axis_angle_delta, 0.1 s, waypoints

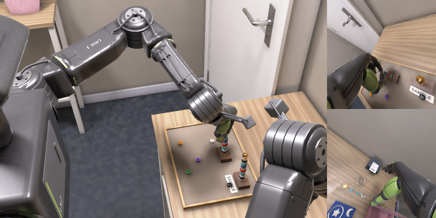R 573 -194 304, 0 0 -100, 100 0 0, 96, tips 15 -12 123, 21 106 124, 4 106 125, -13 107 122, -28 104 102. L 518 187 96, 0 0 -100, -65 -76 0, 1, tips 18 -34 106, 19 -56 108, 7 -44 64, -10 -42 58, -22 -41 52. Base. Camera 271 -485 853, 9 73 -67, 98 -17 -5

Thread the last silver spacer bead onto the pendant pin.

right position: 0.0 0.0 0.0
left position: 0.0 0.0 -0.3; rotation: -0.56 -0.77 0.30 0.1; gripper: 0.1; thumb: -0.1 -0.3 -0.2; index: 0.1 0.4 -0.2; middle: 0.0 0.0 0.0; ring: 0.0 0.1 0.1; little: 0.1 0.1 0.1
base: 0.0 0.0 0.0
